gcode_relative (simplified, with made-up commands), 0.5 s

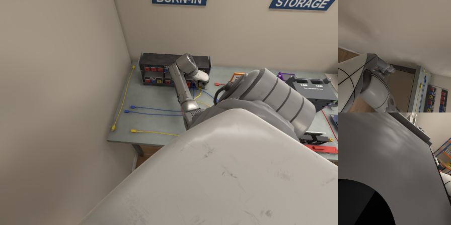R 381 -644 56, 0 -4 -100, -78 -63 3, 3, tips 16 37 134, 20 62 136, 7 49 67, -11 46 60. L 206 227 51, 33 -93 15, -67 -11 74, 104, tips 9 10 133, 25 -112 135, 6 -113 135, -11 -113 131. Base. Head -47 59. Camera 99 -50 751, 36 -38 -85, -73 -69 0

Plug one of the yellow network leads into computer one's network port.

T1 G91 G1 X5.1 Y-5.9 Z-0.2 A0.0 B0.0 C0.0 S0.0
T1 M100 (thumb) 1.0 1.1 -1.2
T1 M100 (index) -0.6 1.3 0.7
T2 G91 G1 X-0.1 Y0.4 Z-0.1
